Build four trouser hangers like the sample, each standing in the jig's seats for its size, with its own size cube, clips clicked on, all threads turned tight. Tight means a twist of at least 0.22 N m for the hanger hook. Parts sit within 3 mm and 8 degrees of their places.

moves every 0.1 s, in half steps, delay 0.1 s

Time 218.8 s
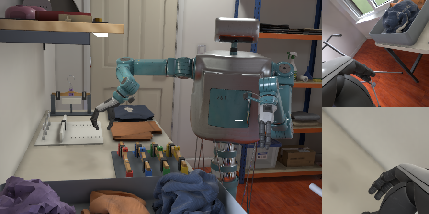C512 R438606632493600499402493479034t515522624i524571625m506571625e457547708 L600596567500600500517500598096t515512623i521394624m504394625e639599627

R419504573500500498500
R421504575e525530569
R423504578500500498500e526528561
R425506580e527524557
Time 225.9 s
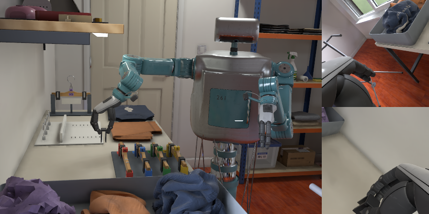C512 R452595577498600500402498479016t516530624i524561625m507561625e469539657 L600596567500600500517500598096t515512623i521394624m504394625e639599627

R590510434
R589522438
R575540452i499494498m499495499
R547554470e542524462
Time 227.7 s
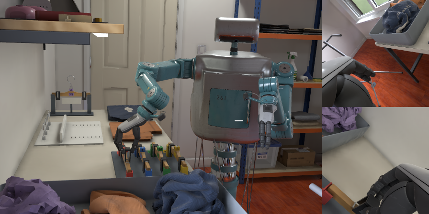C512 R474608561497600500402497479016t516530624i524561625m506561626e487546637 L600596567500600500517500598096t515512623i521394624m504394625e639599627

hold
hold
hold
R500520500t501520494i499490497m500491496
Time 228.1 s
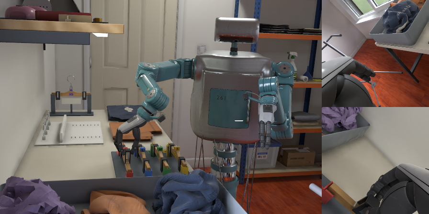C512 R474609561497600500402497479016t516530624i524561625m506561626e487546637 L600596567500600500517500598096t515512623i521394624m504394625e639599627

R500538500t503532487i498484494m499485493
R500546500t504537482i497481492m499482491
R500540498t504537482i496480492m499481491
R500536500500498502500
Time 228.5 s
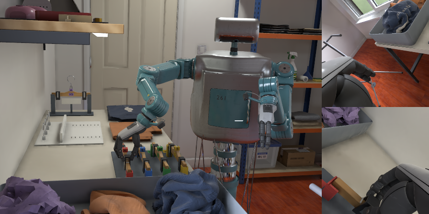C512 R474616560497600500402497479014t515532624i525561625m505561625e488549637 L600596567500600500517500598096t515512623i521394624m504394625e639599627

R500530500
R500528500
R500536500
R500540502
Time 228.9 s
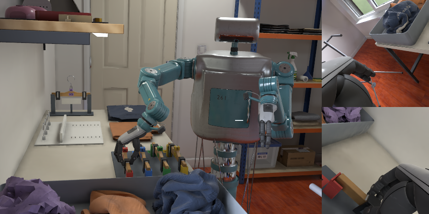C512 R474619560496600499403496478014t514532624i523561625m505561625e490552636 L600595567500600500517500598096t515512623i521394624m504394625e639599627

R498540502504500498500
hold
R500540502
hold
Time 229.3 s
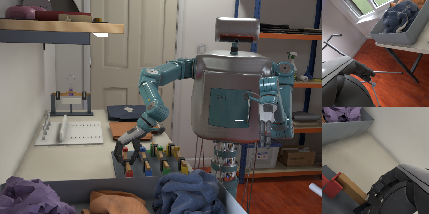C512 R474619560496600499402496478014t514532623i523561625m505561625e490553636 L601595568500600500517500598096t515512623i521394624m504394625e639599627

hold
R500516502e500498500
R500498502t504528489i498485495m500486494e496486501
R500496500t501510497i499495498m500495498
R500496502t500499500i500501500m500500499
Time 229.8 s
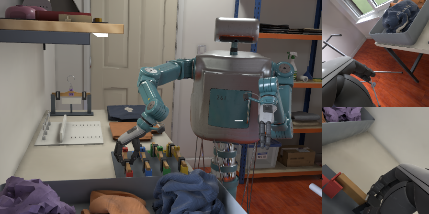C512 R474619560497600500402497478014t515531624i524561626m505561626e490551636 L600596567500600500517500598096t515512623i521394624m504394625e639599627

Rm500501500
Rt499499500i500501500m500501500
Rt500499500i500502500m500502500
Rt500495500i500506500m500506500
